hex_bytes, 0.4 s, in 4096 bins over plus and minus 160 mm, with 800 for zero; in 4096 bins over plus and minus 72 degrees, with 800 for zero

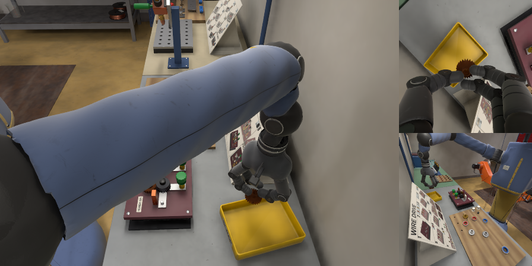R 151 593 377, -2 100 1, -82 -2 57, 1, tips 0 -15 159, 15 17 161, -15 1 156. Base. Camera 730, 0 71 71, 100 -1 0

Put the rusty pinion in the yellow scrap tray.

65151AB947FF807BAAFFF800800800800800800800800800800800800
